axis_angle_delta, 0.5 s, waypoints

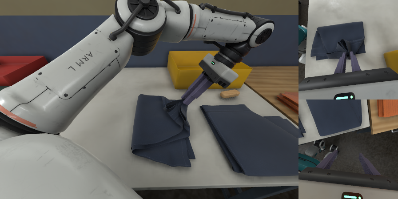R 371 -294 192, 0 0 -100, 25 -97 0, 90. L 495 126 83, -28 39 -88, 80 60 0, 17. Base. Head 36 40. Camera 139 49 362, 62 45 -64, 58 -81 0

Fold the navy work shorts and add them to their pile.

left position: 0.0 0.0 0.0; gripper: 3.5
base: 0.0 0.0 0.0
